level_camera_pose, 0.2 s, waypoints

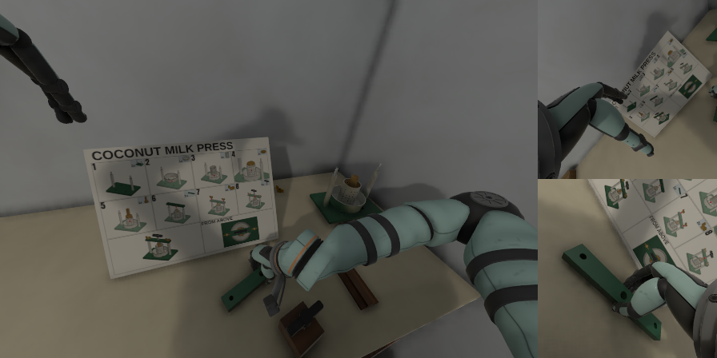R 8 442 231, 1 100 0, -65 0 76, 26, tips 12 20 104, 17 58 105, 3 58 106. L -201 64 153, 0 100 0, 20 0 -98, 81, tips 13 10 103, 18 -89 104, 3 -90 105. Base. Camera 455, 3 57 82, 100 -6 0
R502611308501600500435500576026t500500500i500500500m500500500 L450516288500600500520500402081t500500500i500500500m500500500 B500500500

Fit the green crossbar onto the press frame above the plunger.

R503606309501600500436501576011t503529489i500480493m501487496
